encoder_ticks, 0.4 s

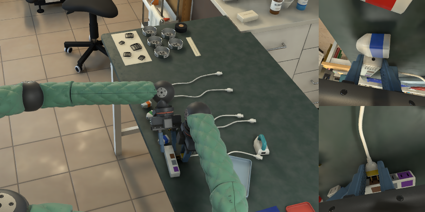R joints 77 58 -86 102 89 -85 -92, 757 -347 18, -10 9 -99, -70 -71 0, 23. L joints 64 3 -68 71 99 -85 -73, 750 -281 19, -47 -48 -74, 72 -70 0, 33. Torso joints 683. Camera -147 -793 1210, 61 39 -69, 57 -82 5
2928,2706,1069,3205,3063,1083,998,23,2775,2086,1272,2856,3172,1076,1220,33,683

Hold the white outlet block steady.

2928,2704,1069,3205,3062,1083,1000,0,2775,2086,1272,2856,3172,1076,1221,0,683
